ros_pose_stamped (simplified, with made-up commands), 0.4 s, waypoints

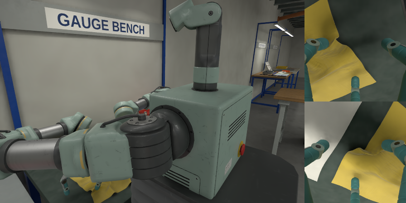R 400 -52 888, 0 -6 -100, 3 100 -6, 100, tips 0 -58 146, 51 29 146, -50 29 147. L 410 174 889, 0 5 -100, 4 100 5, 101, tips 0 58 146, 51 -29 146, -51 -29 146. Base. Camera -167 452 1372, 62 -74 -26, -77 -64 0
right_pose: {position: {x: 0.3997, y: -0.0518, z: 0.8885}, orientation: {x: -0.016, y: -0.999, z: 0.029, w: 0.001}}
right_gripper: {position: 0.1004}
right_thumb: {thumb_x: 0.0000, thumb_y: -0.0582, thumb_z: 0.1462}
right_index: {index_x: 0.0507, index_y: 0.0292, index_z: 0.1462}
right_middle: {middle_x: -0.0504, middle_y: 0.0288, middle_z: 0.1469}
left_pose: {position: {x: 0.4104, y: 0.1738, z: 0.8890}, orientation: {x: 0.018, y: 0.999, z: 0.027, w: 0.001}}
left_gripper: {position: 0.1008}
left_thumb: {thumb_x: 0.0000, thumb_y: 0.0582, thumb_z: 0.1463}
left_index: {index_x: 0.0509, index_y: -0.0292, index_z: 0.1464}
left_middle: {middle_x: -0.0506, middle_y: -0.0290, middle_z: 0.1464}
base: {forward: 0.0000, left: 0.0000, turn_left: 0.000}

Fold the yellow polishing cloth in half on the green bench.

right_pose: {position: {x: 0.4001, y: -0.0522, z: 0.8741}, orientation: {x: -0.017, y: -0.999, z: 0.029, w: 0.001}}
right_gripper: {position: 0.1008}
right_thumb: {thumb_x: 0.0000, thumb_y: -0.0578, thumb_z: 0.1467}
right_index: {index_x: 0.0512, index_y: 0.0294, index_z: 0.1462}
right_middle: {middle_x: -0.0509, middle_y: 0.0291, middle_z: 0.1467}
left_pose: {position: {x: 0.4108, y: 0.1729, z: 0.8746}, orientation: {x: 0.018, y: 0.999, z: 0.026, w: 0.001}}
left_gripper: {position: 0.1007}
left_thumb: {thumb_x: 0.0000, thumb_y: 0.0590, thumb_z: 0.1464}
left_index: {index_x: 0.0512, index_y: -0.0296, index_z: 0.1464}
left_middle: {middle_x: -0.0508, middle_y: -0.0294, middle_z: 0.1465}
